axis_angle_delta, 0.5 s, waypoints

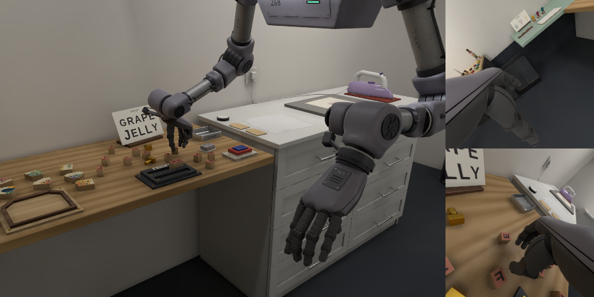R 125 -502 50, 0 0 -100, -92 -38 0, 36, tips 15 21 124, 23 72 125, 5 72 125, -11 40 66, -27 38 59. L 346 327 166, 0 0 -100, -100 0 0, 96, tips 15 12 123, 26 -105 124, 5 -106 125, -16 -106 122, -40 -102 103. Base. Camera 829 673 544, -58 -74 -35, -79 61 1

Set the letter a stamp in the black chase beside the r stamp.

right position: -3.1 6.0 0.1; rotation: -0.08 -0.08 -0.99 0.5; gripper: 3.6; thumb: 0.0 0.0 0.0; index: 0.0 0.0 0.0; ring: 0.0 0.0 0.0; little: 0.0 0.0 0.0
left thumb: 0.0 0.0 0.0
base: 0.0 0.0 0.0
